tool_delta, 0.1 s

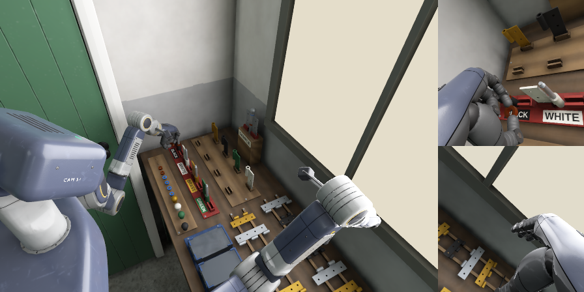R 301 579 355, 0 100 0, 83 0 55, 96, tips 15 -12 123, 21 106 124, 4 106 125, -13 107 122, -28 104 102. L -208 768 878, 2 100 4, -55 5 -84, 6, tips 18 -32 107, 18 -60 108, 7 -45 65, -10 -41 58, -21 -41 52. Base. Camera 1749, 0 66 75, 100 0 0

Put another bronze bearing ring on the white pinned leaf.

R500500500500500500500 L535483496500501516494t500498499i501505498m500500500r500500500l500500500
